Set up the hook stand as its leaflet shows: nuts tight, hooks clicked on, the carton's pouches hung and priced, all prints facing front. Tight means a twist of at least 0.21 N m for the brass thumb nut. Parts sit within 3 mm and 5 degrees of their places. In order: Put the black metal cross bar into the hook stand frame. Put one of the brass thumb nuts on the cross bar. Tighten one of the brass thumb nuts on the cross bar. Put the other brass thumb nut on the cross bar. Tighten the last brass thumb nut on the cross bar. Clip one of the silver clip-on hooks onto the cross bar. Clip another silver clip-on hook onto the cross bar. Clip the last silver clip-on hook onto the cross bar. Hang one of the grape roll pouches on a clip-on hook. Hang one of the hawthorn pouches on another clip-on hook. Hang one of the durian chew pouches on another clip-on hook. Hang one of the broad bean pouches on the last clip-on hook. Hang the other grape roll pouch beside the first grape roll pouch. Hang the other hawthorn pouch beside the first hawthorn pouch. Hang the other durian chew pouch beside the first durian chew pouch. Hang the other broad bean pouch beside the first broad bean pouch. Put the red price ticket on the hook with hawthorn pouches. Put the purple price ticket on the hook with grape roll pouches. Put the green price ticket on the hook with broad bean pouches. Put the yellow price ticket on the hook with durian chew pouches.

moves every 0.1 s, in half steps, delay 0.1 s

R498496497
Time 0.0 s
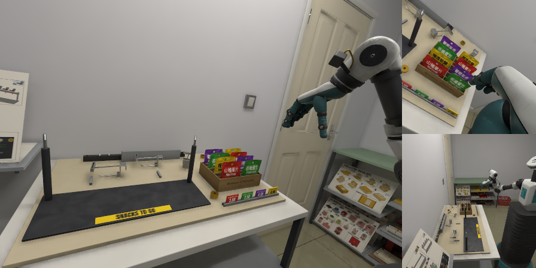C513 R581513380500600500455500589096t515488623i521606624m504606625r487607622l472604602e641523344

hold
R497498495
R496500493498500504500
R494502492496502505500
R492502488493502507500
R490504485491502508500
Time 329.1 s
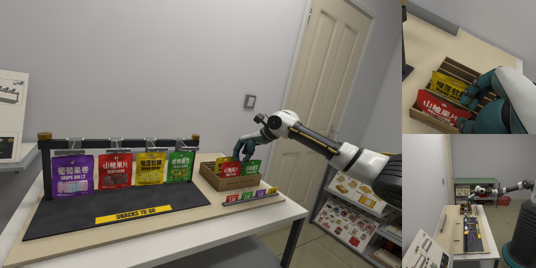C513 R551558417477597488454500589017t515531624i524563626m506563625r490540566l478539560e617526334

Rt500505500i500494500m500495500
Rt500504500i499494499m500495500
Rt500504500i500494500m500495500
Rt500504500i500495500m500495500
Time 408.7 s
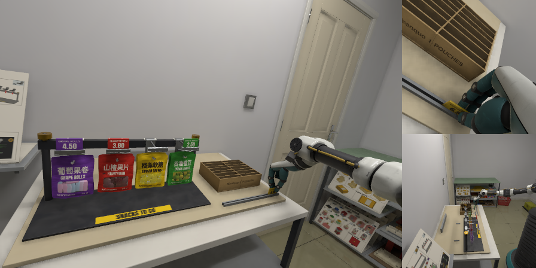C513 R589579411500600500454500589000t515539625i524554626m506554627r490540566l478539559e604521310

Rt502519492i498494496m500492495r500500497
Ri498492496m499491495r500500497l501500497
Rr500500497
Rr500500497l501500498
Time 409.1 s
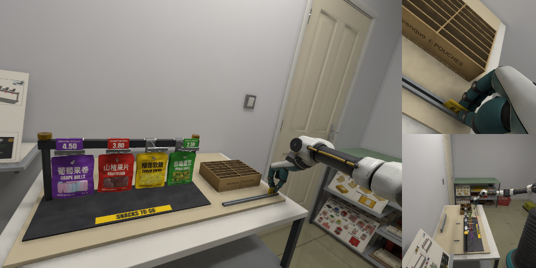C513 R589579411500600500454500589000t515541624i523554625m507554626r490540563l479539557e604521310

Rr500500497l500500498
Rr500500497l500500498
hold
Rr500501498l500501498
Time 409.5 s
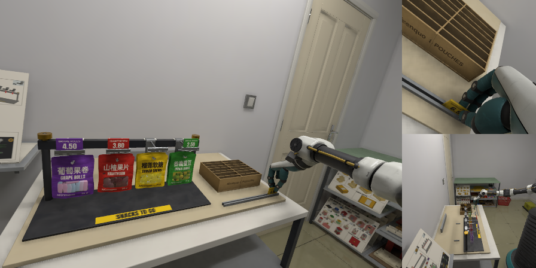C513 R589579411500600500454500589000t515541624i523554625m506554626r490540559l479539554e604521310

R498486494
R497466492500498500500
R483446485499496498500r500501498l500501499
R460434469497490495500
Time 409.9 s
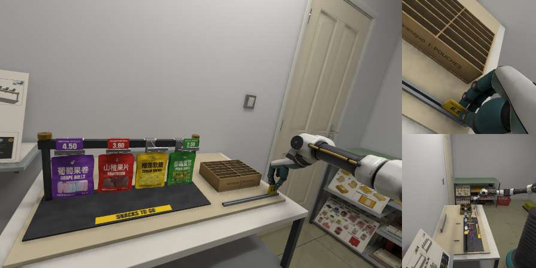C513 R588575411500600499454501589000t515541624i524554625m506554626r490541558l479540552e605521310

R434432455496488493500
R421432447496488493500r499502499l500501499
R414436444498488494500
R413440445499490496500
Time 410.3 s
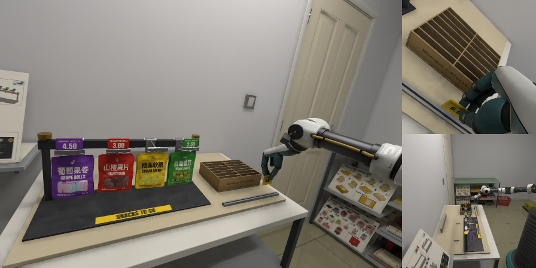C513 R575562403505600497447505585000t515541624i524554625m506554626r490543556l478542551e614516308

R412442448502492496500
R408444449503492498500
R406446450505494497500
R403448449505494497500
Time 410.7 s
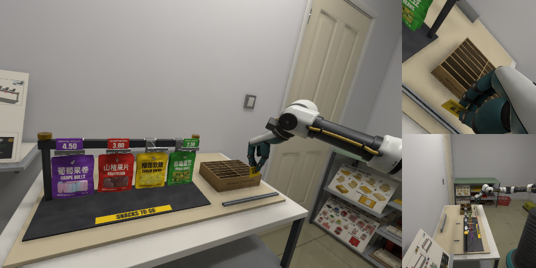C513 R560553394508600500442505582000t515541624i524554625m506554626r490543556l478542551e615515308

R405450451505496497500
R403452452506496498500
R401452453507498500500
R402454455509498499500
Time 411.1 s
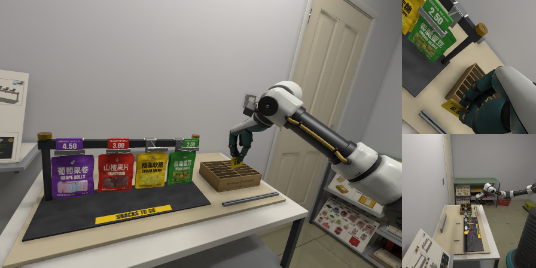C513 R538542383510599505440502580000t515541624i524554625m506554626r490543556l478542551e599527309

R401456456509500499500
R399458457510502501500
R398460460513502501500
R398462462513504501500
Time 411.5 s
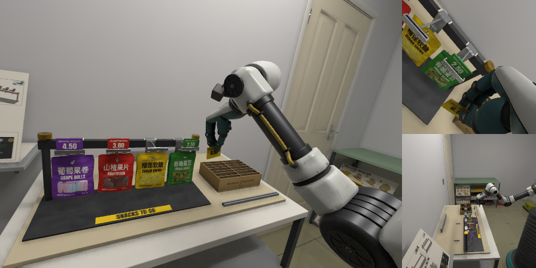C513 R517533375509599511440496580000t515541624i524554625m506554626r490543556l478542551e571536306

R397466468514506503500
R395470472515508504500
R396476481516510509500
R398482491518512512500
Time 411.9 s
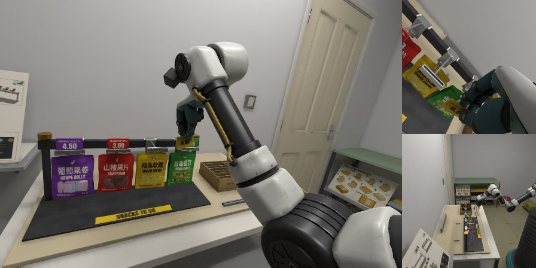C513 R496527370507598520444487582000t515541624i524554625m506554626r490543556l478542551e544537296

R421496500515512512500
R449512503510508508500
R475516502506504506500
R493510500504502502500
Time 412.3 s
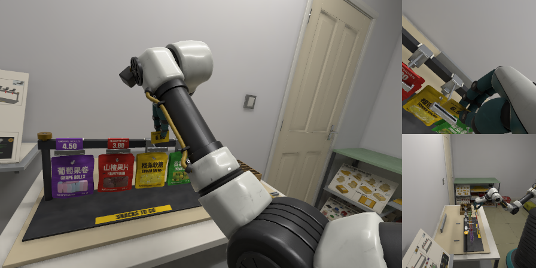C513 R481528370503596528451477584000t515541624i524554625m506554626r490543556l478542551e532535288

hold
hold
hold
hold
R499498496503500501500
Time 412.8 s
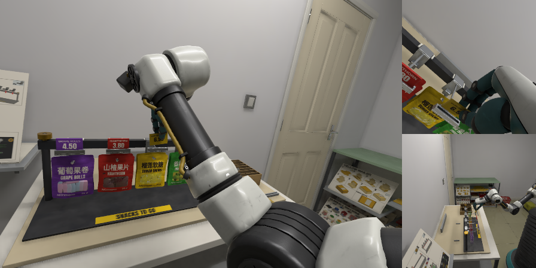C513 R480529371502596529452476584000t515541624i524554625m506554626r490543556l478542551e531536287

R501500497
R501502497
R501502497
R499504496
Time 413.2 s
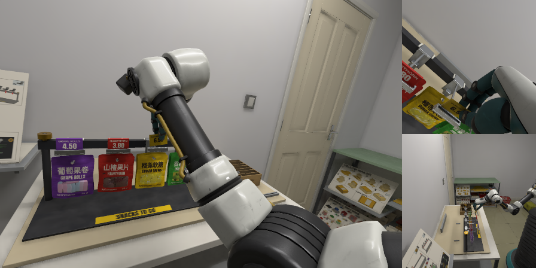C513 R480530371502595530452475584000t515541624i524554625m506554626r490543556l478542551e532537287

R501504494
R503502493
R501500494497500499500
R498500497493500497500
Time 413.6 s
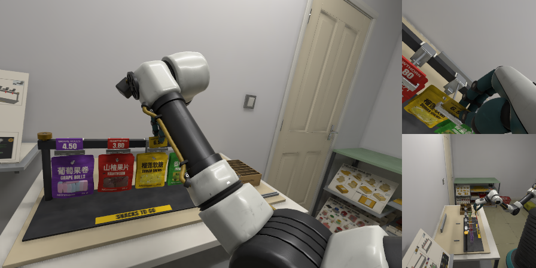C513 R480531370502595530452475584000t515541624i524555625m506554626r490543556l478542551e532538286

R494500499489502495500
R494498502487502494500
R497500502482500502500
R501502504479500509500
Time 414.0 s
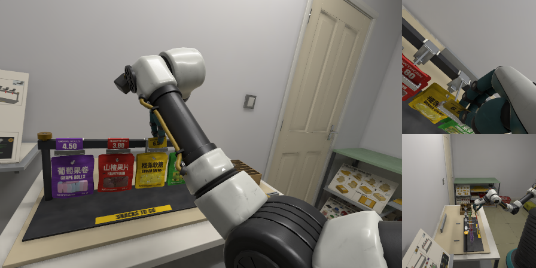C513 R480532371505597522452483586000t515541624i524554625m506554625r490543556l478542551e530534288

R504504507478500510500
R503502508479500509500
R503500505484500506500
R504500502491500504500
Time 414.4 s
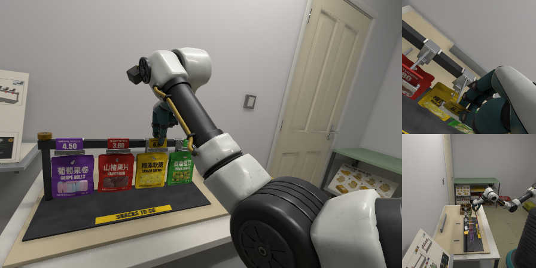C513 R480533372499600508453493588000t515541624i523554625m506554625r490543556l478542551e532530293

R502498499
hold
hold
hold
hold
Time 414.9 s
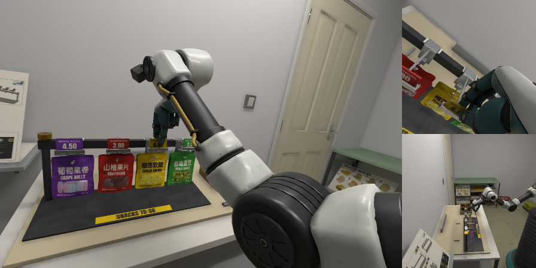C513 R480534372498600505453495588000t515541624i523554625m506554625r490543556l478542551e533529295

R502498499
hold
hold
hold
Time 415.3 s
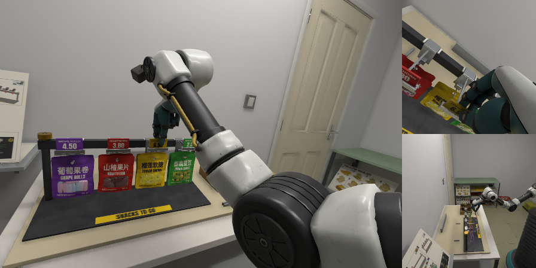C513 R480534373498600505453494588000t515541624i524554625m506554625r490543556l478542551e533529295

Rt501508497i499496499m500495498
R501496497t499500500i500499500m500499500
Rt500498500i500502500m500502500
Rt500496500i500504500m500504500
Rt500496500i500505500m500505500
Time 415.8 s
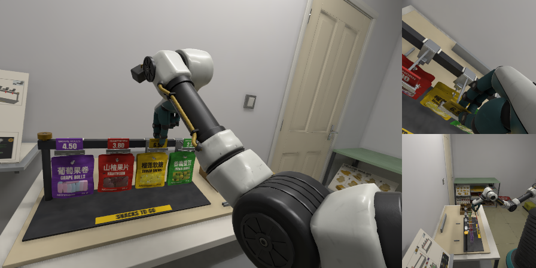C513 R480534373498600505453495588002t515539625i524556625m506555626r490543556l478542551e533529295

Rt500496500
Ri500501500m500502500r500499502l500499501
Rr500498506l501498505
Rt500499500r500499504l500498504
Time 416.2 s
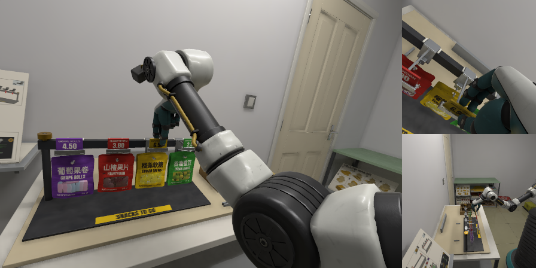C513 R480534373498600505453495588010t515535624i524560625m506560626r490542557l478541551e533529295

Rr500499506l501498506
Rr500499505
Rl501500504
Rr500500502
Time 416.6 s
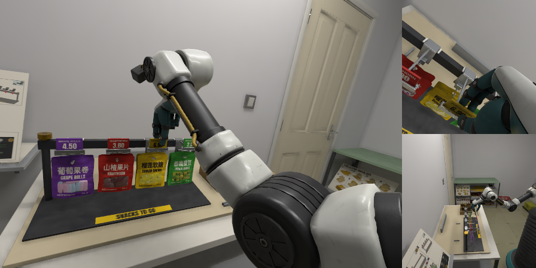C513 R480534373498600505453495588010t515534624i524559625m506560626r490541564l479539558e533529295

R501492497r500500501l500500501
R503476493
R506456487t500494500i500506500m501506500
R518440462t500485500i500515500m501515500
R532432436
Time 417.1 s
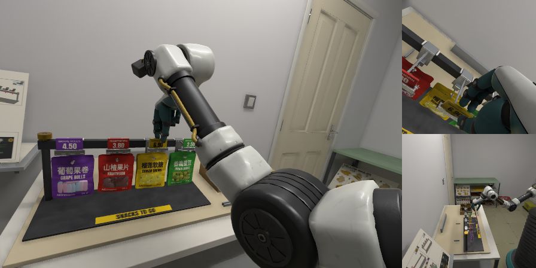C513 R481530372498600505453494588013t515533624i524561625m506561626r490540566l478539560e532528295

R540434420
R540438420
R532450436
R520466455
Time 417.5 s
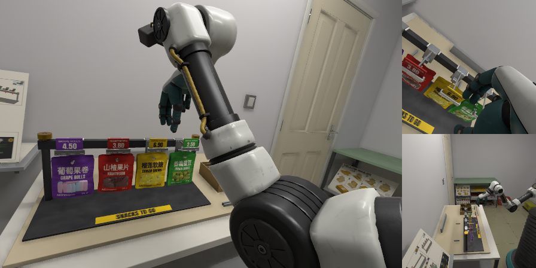C513 R488517358497600506453494588040t515520624i524574625m507574626r490540566l478539560e532530293

R510482476
hold
hold
hold
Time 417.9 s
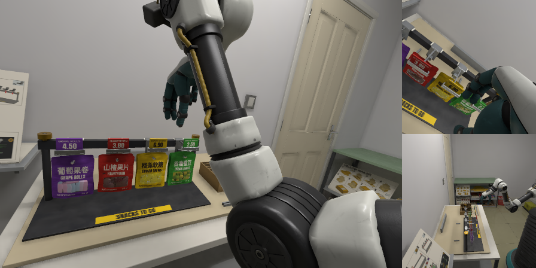C513 R491513353498600505453494588040t515519624i524574625m507575626r490540566l478539559e531530292

hold
hold
hold
hold
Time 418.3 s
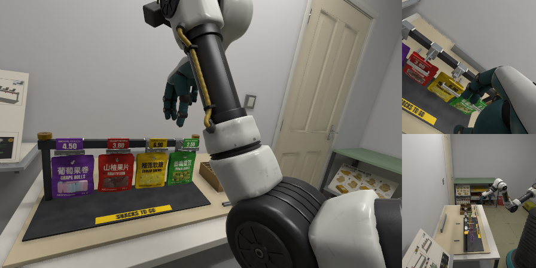C513 R491513353498600505453494588040t515519624i524574625m507575626r490540566l478539559e531530292

hold
hold
hold
hold
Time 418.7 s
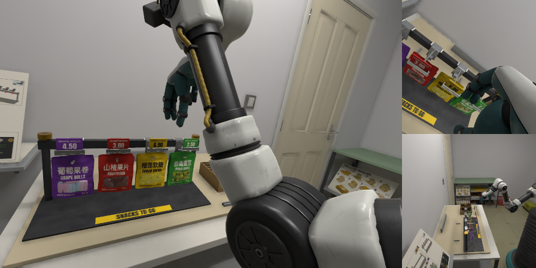C513 R491513353498600505453495588040t515519624i524574625m507575626r490540566l478539559e531530292

done
